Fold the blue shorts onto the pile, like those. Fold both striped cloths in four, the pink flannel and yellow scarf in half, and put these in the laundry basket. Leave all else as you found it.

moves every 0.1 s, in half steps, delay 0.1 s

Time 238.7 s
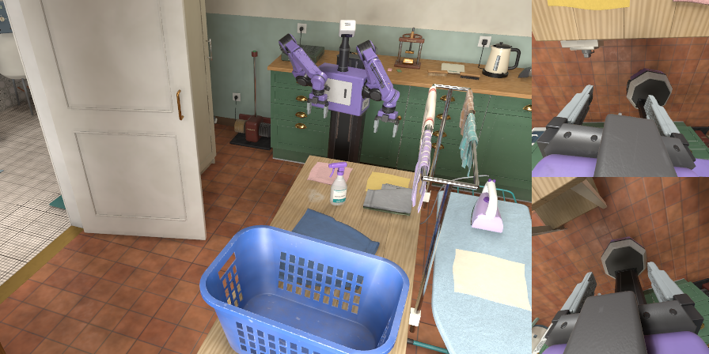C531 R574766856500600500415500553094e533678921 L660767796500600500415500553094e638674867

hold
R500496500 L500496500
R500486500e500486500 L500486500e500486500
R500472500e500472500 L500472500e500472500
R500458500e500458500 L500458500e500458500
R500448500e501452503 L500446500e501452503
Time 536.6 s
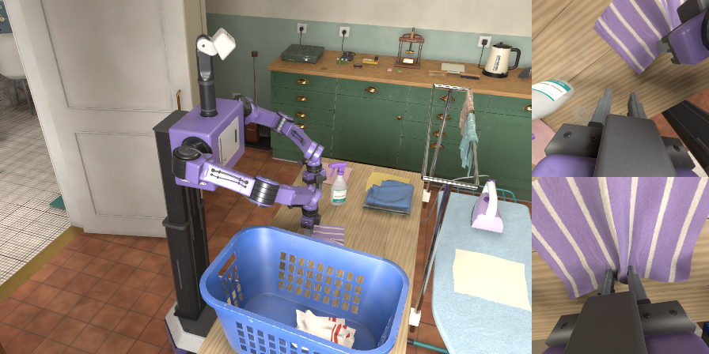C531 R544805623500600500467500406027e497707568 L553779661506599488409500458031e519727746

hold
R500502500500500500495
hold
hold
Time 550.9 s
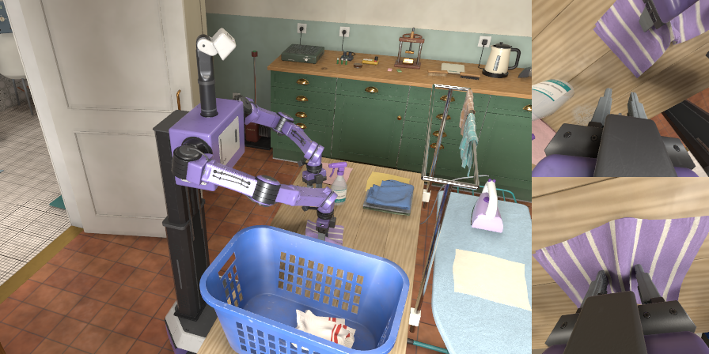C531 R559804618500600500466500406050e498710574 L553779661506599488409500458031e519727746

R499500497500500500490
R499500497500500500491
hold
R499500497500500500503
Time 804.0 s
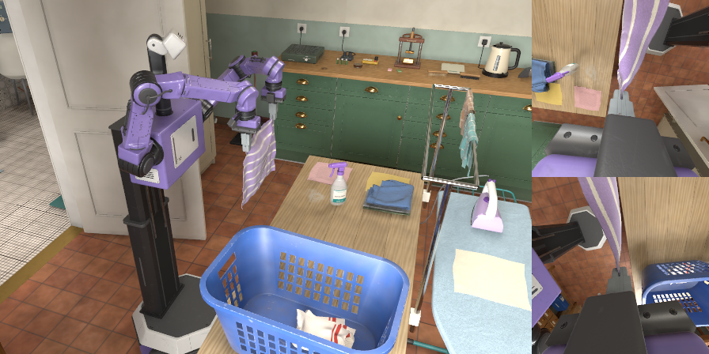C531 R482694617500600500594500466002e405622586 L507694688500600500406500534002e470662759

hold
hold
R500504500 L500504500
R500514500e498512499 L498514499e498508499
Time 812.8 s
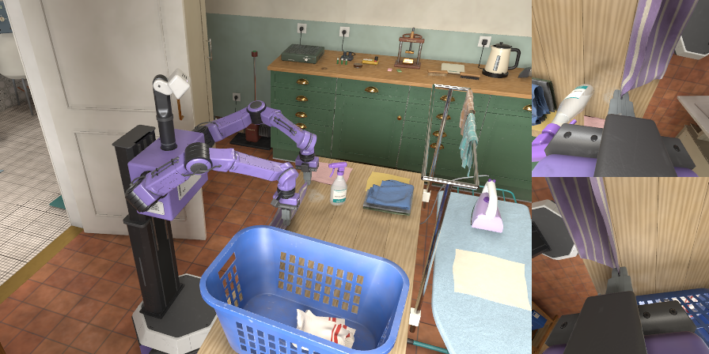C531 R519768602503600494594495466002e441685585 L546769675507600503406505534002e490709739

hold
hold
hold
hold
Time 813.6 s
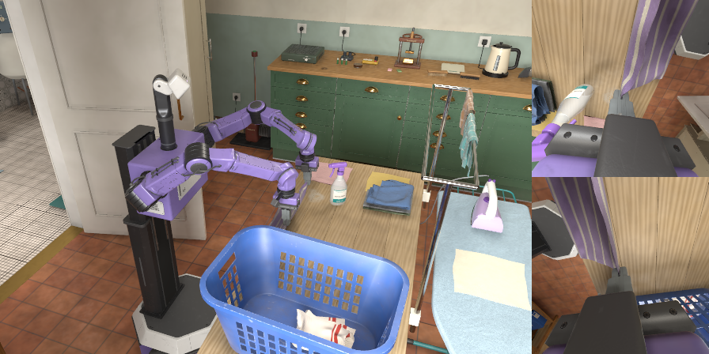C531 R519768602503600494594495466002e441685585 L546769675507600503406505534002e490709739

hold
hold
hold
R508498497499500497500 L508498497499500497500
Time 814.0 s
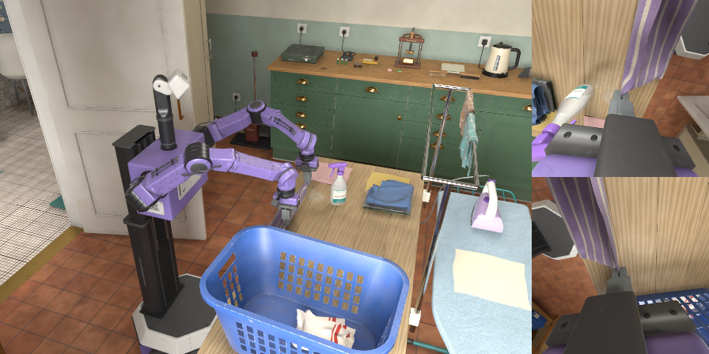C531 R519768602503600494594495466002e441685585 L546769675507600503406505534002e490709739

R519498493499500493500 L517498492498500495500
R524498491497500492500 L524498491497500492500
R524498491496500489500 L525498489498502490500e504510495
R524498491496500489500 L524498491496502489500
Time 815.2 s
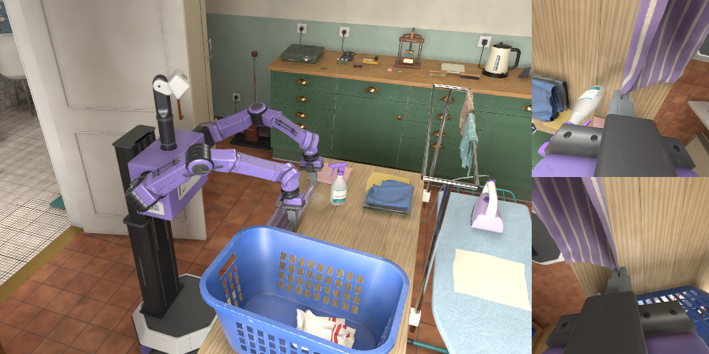C531 R526768599511599491593486467002e443686586 L553768673515599500407514534002e491711737

hold
hold
hold
hold
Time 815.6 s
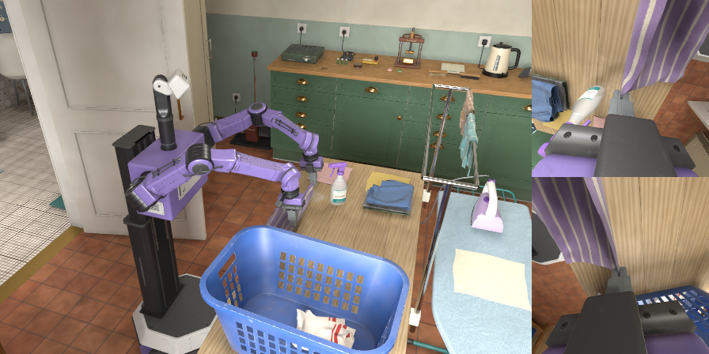C531 R526768599511599491593486467002e443686586 L553768673515599500407514534002e491711737

hold
hold
hold
hold
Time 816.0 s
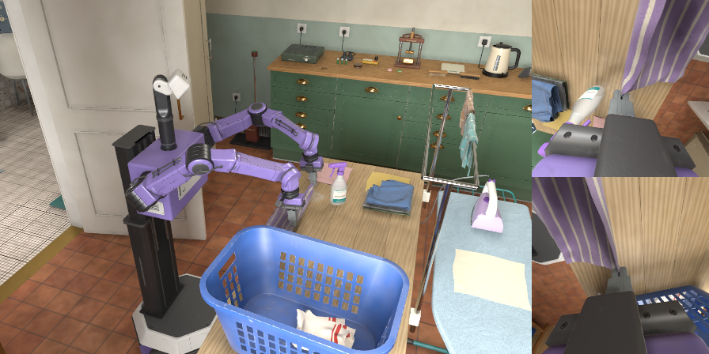C531 R526768599511599491593486467002e443686586 L553768673515599500407514534002e491711737

hold
hold
hold
hold
R505500498
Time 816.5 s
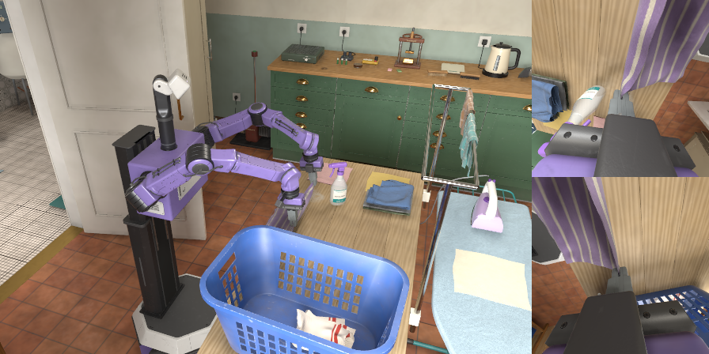C531 R526768599511599491593486467002e443686586 L553768673515599500407514534002e491711737

R511500496
R516500494
R516500494 L503500499
hold
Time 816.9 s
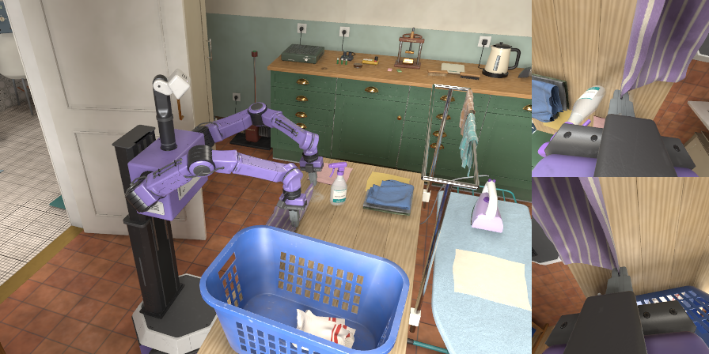C531 R528768598511599491593486466002e444688586 L553768673515599500407514534002e491711737

R503500497
hold
hold
hold
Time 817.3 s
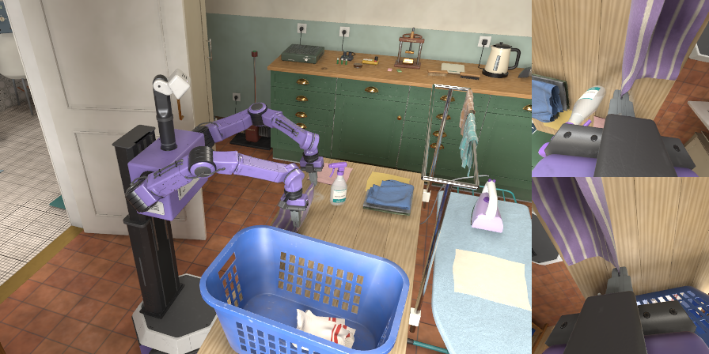C531 R529768598511599491593486467002e445689586 L553768673515599500407514534002e491711737

hold
hold
hold
hold
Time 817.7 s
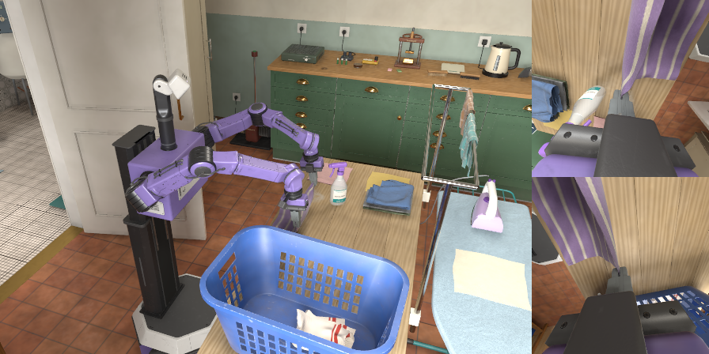C531 R529768598511599491593486467002e445689586 L553768673515599500407514534002e491711737

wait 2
Re501504487
Re505512469
R500500500e507520457
Re507526452
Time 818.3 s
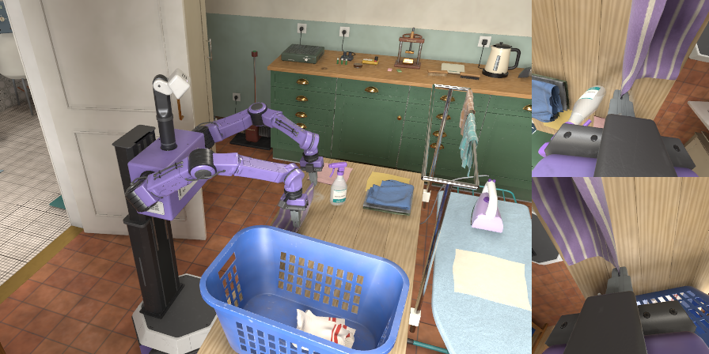C531 R529768598511599491593486467002e445691582 L553768673515599500407514534002e491711737

Re506530454
R496508500e502524461 L496508500
R488522501501500498500 L492522498
R481532502503500499500 L486532498498500499500
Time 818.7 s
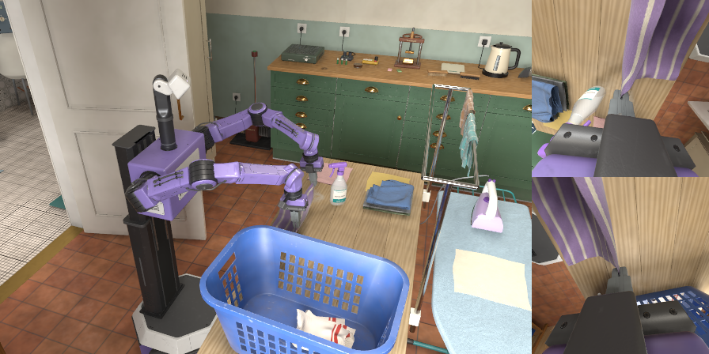C531 R528770598512599491593486466002e446695574 L553770673515599500407514534002e491711737

R477536503 L481536498497500501500
R472534504501500498500 L476534500496500498500
R466534506500500496500 L470534504497500497500
R461532508499500493500 L463532509496500494500
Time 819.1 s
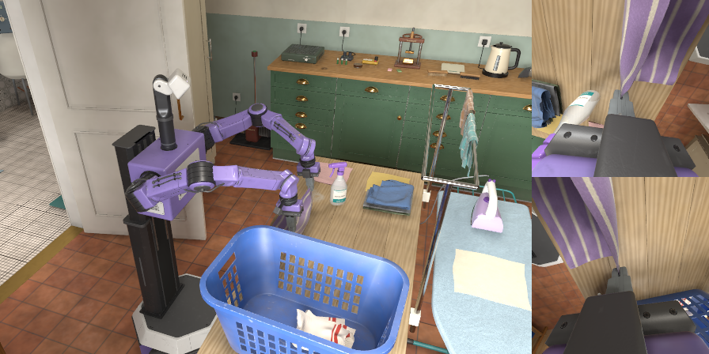C531 R524776599513599492593485466002e444693572 L549777673516599499407515533002e490713741

R456530510497500492500 L455530512497502492500
R452530513497498492500 L452532513497502492500e480520544
R450532512497498492500 L450534512497500492500
R450536512497500492500e485480500 L450536512497500492500
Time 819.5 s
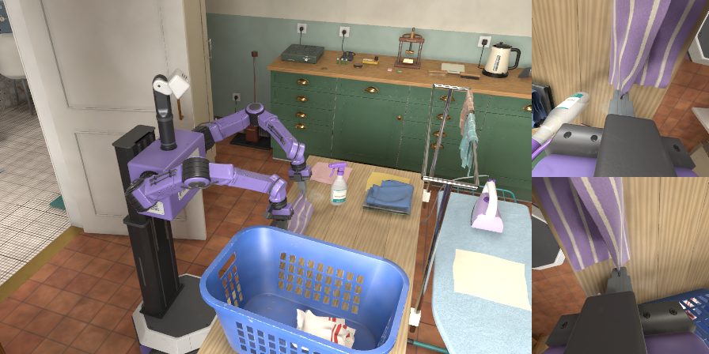C531 R515782601518598490592479467002e440688571 L540783675521598497408521533002e486716748

R451540511497500492500 L450538512497500492500
R455540512497500492500 L453538511497500492500
R457540513497500492500 L457540511497500492500
R461538513 L462540511
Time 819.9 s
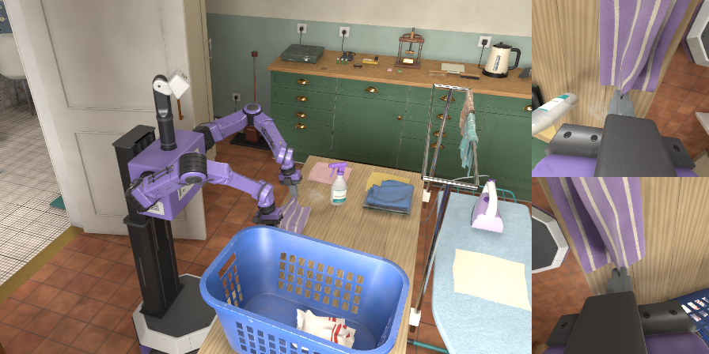C531 R506790603524596488591474467002e439685573 L531790677526596495409526533002e482719755

R465538510498500495500 L466538513498500495500
R469536510498500495500 L471538511
R472536509 L473536510498500495500
R475536511499500497500e508500526 L476536509
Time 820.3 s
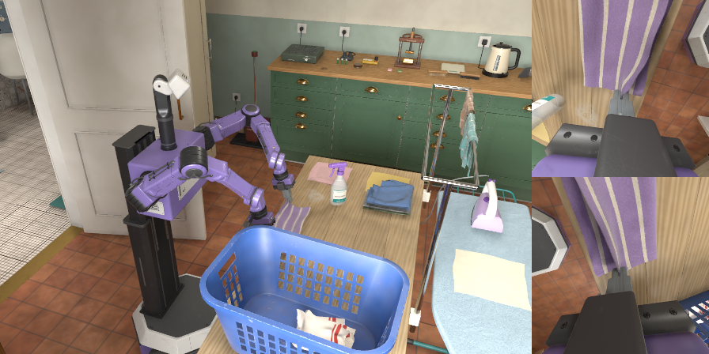C531 R501796605526596487590471468002e439683577 L526796679528596494410529533002e480722757

R479534508499500497500e511504525 L476534509497500497500
R484526506499500497500e508502521 L484526506
hold
hold
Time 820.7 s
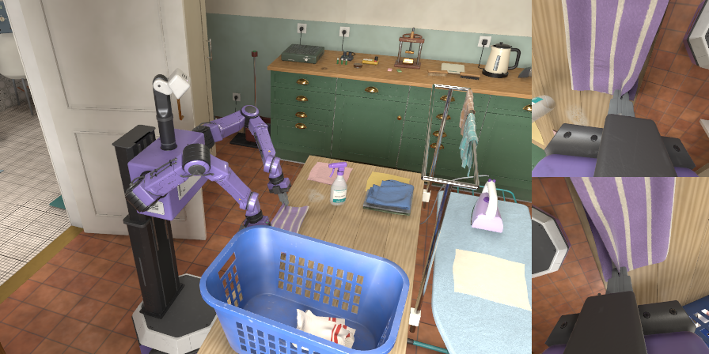C531 R497802607528595487590469468002e440684582 L522802680531595492411531532002e479724760

hold
hold
R500504500503500508500 L498506499505500509500
R500508500507500519500 L497510501509500519500
R500512500509500524500 L500514500511500525500
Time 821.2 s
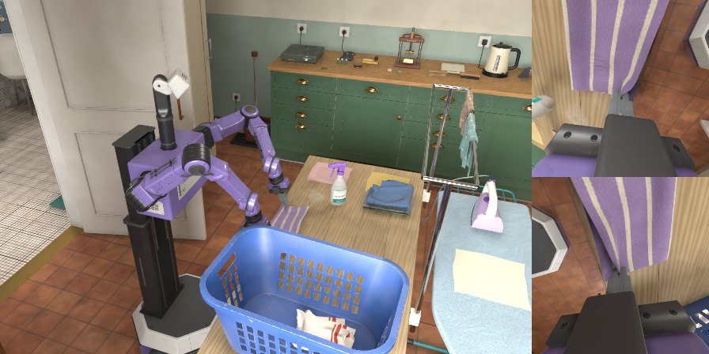C531 R497802607525596487590472467002e441686579 L522802680528596493410529532002e480723758

R500514500510500527500 L500516500512500527500e525500470
R498514499510500527500 L499516502512500527500
R497516501508500526500 L497518503510500527500
R492516503507500519500 L494518504507500519500
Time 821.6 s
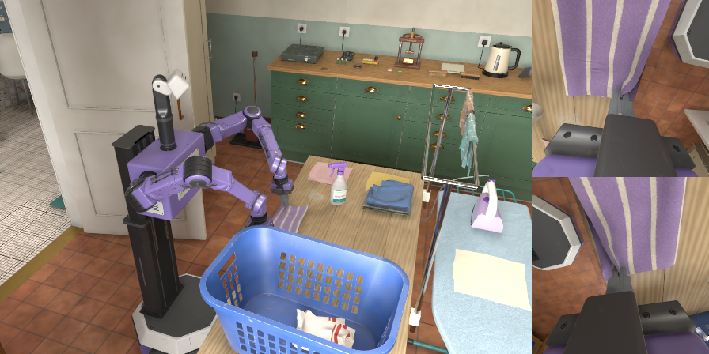C531 R497803607512599492593486466002e443691573 L522803680515599499407515533002e483723755

R487516505 L490516507
R479516508 L487514509
R474516508 L484512510503500503500
R474516508 L482512510
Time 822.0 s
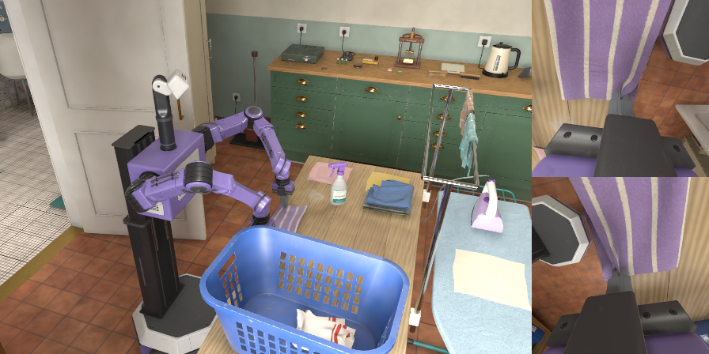C531 R495803607506600495594493466002e443693570 L520804681508600501406507534002e484723753

R474516508 L483512508
R477516507 L483512508
R477516507500500504510 L485512509501500503510
R480514506499500502508 L486508507502500501508
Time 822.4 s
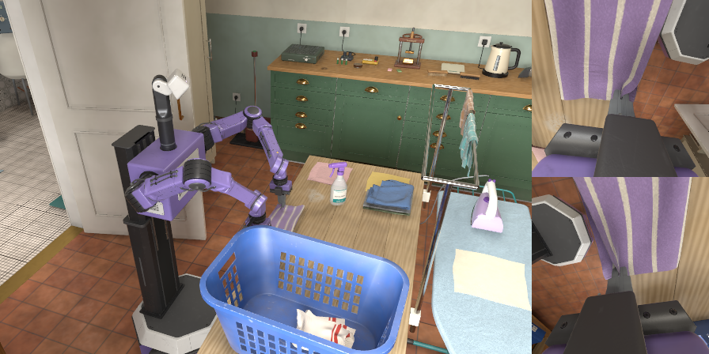C531 R492803609506600495594493466002e442691571 L518804682508600501406507534002e483723755

R484506506499500497509 L486506507501502498518
R487496505498498495500 L487496505498502495500
R487494505496500494500 L487494505496500494506
R489492504497500492500 L490492502497500492500
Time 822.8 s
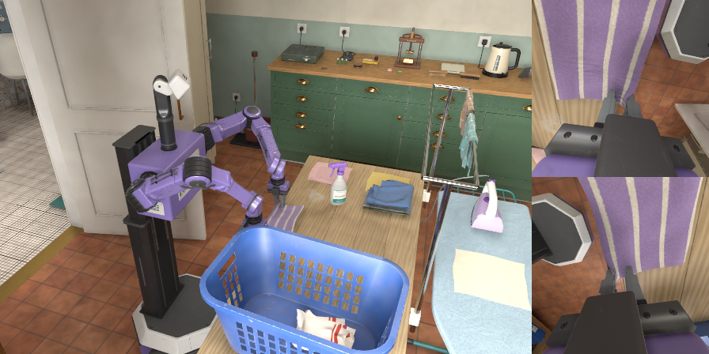C531 R489804610507600494594491466020e441689574 L515804683510600500406509534022e480723758

R491490505497500492504e492480512 L492490503497500492504
R487482505494500484500e484466526 L487484505496500485500
R481474509493500477505e472446551 L479476508492500479505
R471468511489500471500e458430582 L471468511489500471500
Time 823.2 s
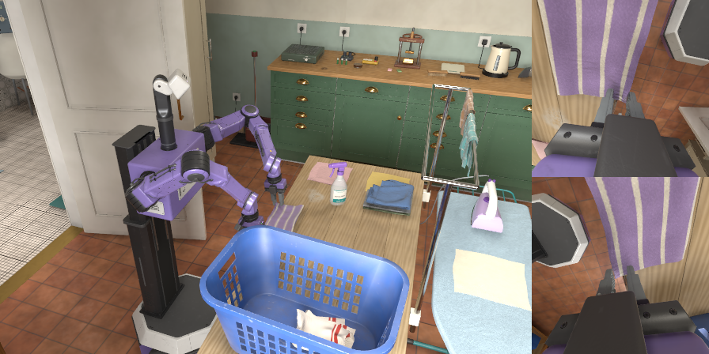C531 R487802610515598491593483466029e438682579 L513802684517598498407517534031e476724762

R469466510487500470500 L468466512488500468500
R477476507492500479500 L479476508492500479500
L490490502
hold
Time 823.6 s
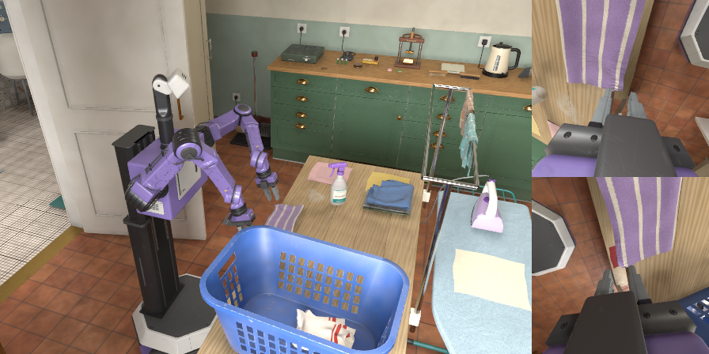C531 R482796612530594485589466468029e432673592 L508797686533594492411534532031e469726769

L502502496500500500500
hold
hold
hold
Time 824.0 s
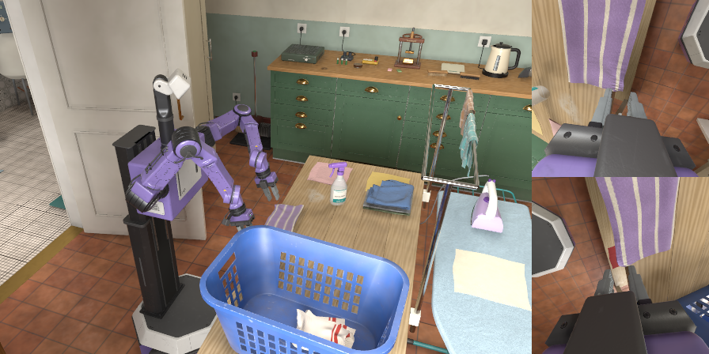C531 R482796612531594486588466468029e431673592 L508797685533594492412534532031e468726769

hold
R497502501496502494500e494496528 L508494477499490502500
R494504504494504489500e492496545 L512488459498480504500
R494502504496504489500e500502515 L510488463498482504500
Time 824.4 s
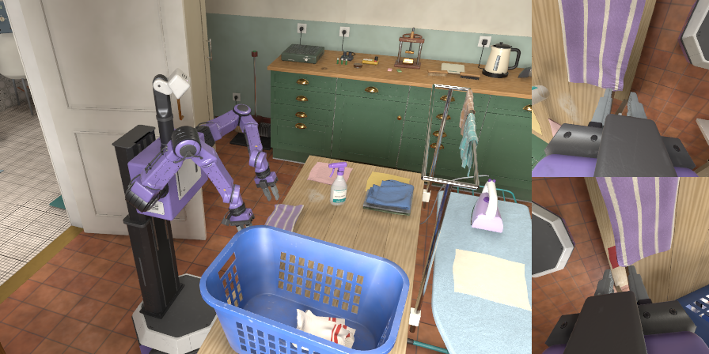C531 R481797612533593484587464468029e430672596 L509796683533594492410534529031e473724765

Re514512465
R500500500e523520431 L503498495
R500500500498500499500e524526429 L503498495500498500500
R497502503496504494500e518520462 L506494477499490502500
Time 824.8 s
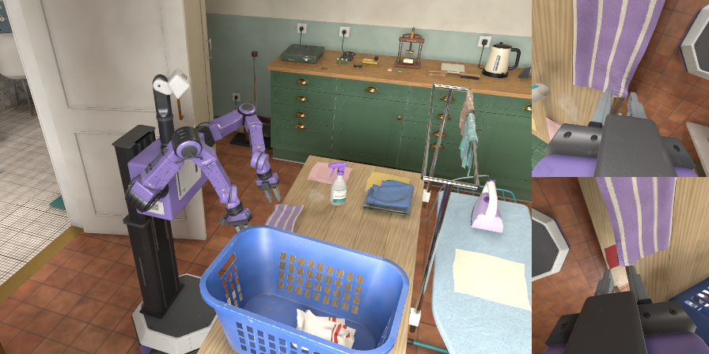C531 R481797613536592483586460467029e433675587 L510795680532594494408533523031e476723763

R494504504495506487503 L513488458498478504500
R493504506493506481500e506502534 L516482441496472505500e552476434
R492506507491506481500 L517482435495468506500e551474427
R491506509491508481500 L516484432495466506500e547476427
